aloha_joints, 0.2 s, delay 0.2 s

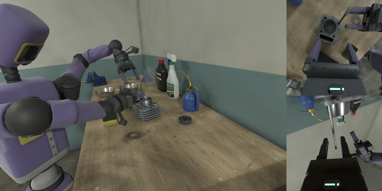R joints 105 -18 -110 85 -36 -29 -39, 295 322 145, 18 98 1, -98 18 0, 32. L joints 68 133 -44 114 129 -74 -24, 226 385 190, 49 -13 -86, -26 -97 0, 68. Torso joints 299. Camera 634 -180 345, -50 80 -33, 86 50 -10
[1.181, 2.320, -0.774, 1.990, 2.256, -1.291, -0.412, 0.99, 1.839, -0.315, -1.927, 1.480, -0.636, -0.515, -0.685, 0.48, 0.299]

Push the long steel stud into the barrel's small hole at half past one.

[1.182, 2.319, -0.776, 1.988, 2.256, -1.291, -0.414, 0.99, 1.955, -0.123, -1.927, 1.796, -0.550, -0.609, -0.743, 0.48, 0.299]
